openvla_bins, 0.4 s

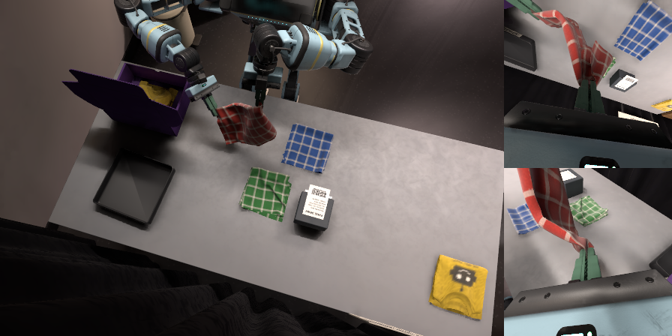R -134 -205 1306, 45 83 33, -73 55 -41, 2. L 24 -208 1119, -9 66 74, 99 16 -2, 2. Base. Camera 2142, -4 -30 -95

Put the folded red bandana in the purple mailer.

119 125 126 127 112 135 0 137 134 138 118 160 166 4 128 128 128
